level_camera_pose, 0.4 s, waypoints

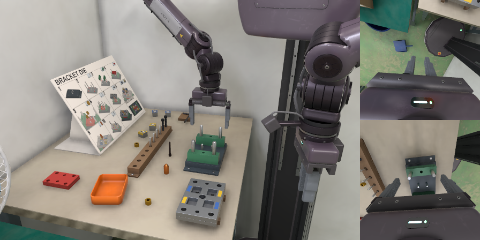R 97 425 960, 2 100 1, 96 -1 -29, 110. L 247 368 496, -1 100 0, 14 0 99, 24. Camera 531, 0 39 92, 100 1 0
R524606490502600501596499471110 L562592374499600500514500599024

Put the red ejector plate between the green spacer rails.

R504603482502600500584499446080
